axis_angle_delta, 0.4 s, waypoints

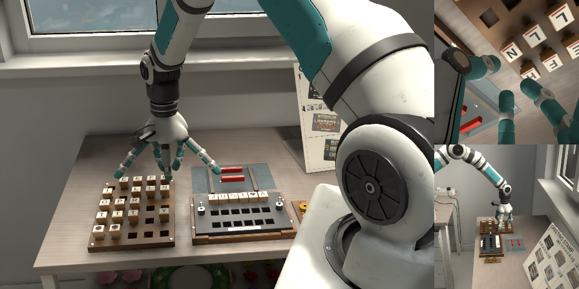R 545 -356 822, 0 0 -100, 46 -89 0, 31, tips 0 -24 147, 112 -36 130, 14 19 147, -14 19 147, -113 -36 129. Base. Camera 99 367 1350, 35 -80 -48, -92 -40 -1

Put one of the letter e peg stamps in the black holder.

position: 8.1 0.2 -1.6; rotation: 0.09 -0.28 0.96 0.9; gripper: 3.1; thumb: 0.0 -0.1 0.0; index: 0.0 0.0 0.0; middle: 0.0 0.1 0.0; ring: 0.0 0.0 0.0; little: 0.0 0.0 0.0
base: 0.0 0.0 0.0
